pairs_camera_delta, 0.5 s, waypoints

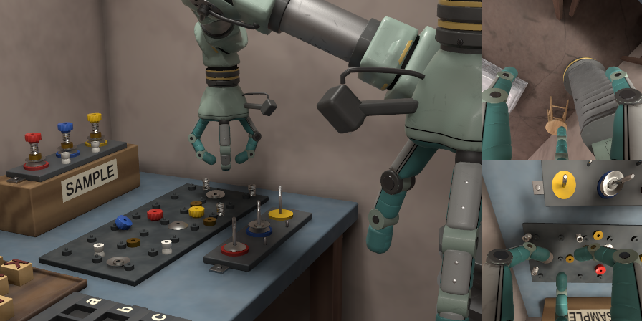R -27 10 1332, 3 96 27, -85 17 -50, 42, tips 0 -29 132, 25 14 132, -25 14 132. L 152 74 487, 3 96 28, -59 -21 78, 142, tips 0 82 147, 71 -41 147, -71 -41 147. Base. Camera 468, -2 -96 -28

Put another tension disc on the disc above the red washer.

R: position x=-22 y=+17 z=+65 rotation rx=+0.2 ry=-0.7 rz=+0.1 grip=-1 thumb thumb_x=+0 thumb_y=+0 thumb_z=+0 index index_x=+0 index_y=+0 index_z=+0 middle middle_x=+0 middle_y=+0 middle_z=+0 | L: position x=+0 y=+0 z=+0 | base forward=+0 left=+0 turn_left=+0.0
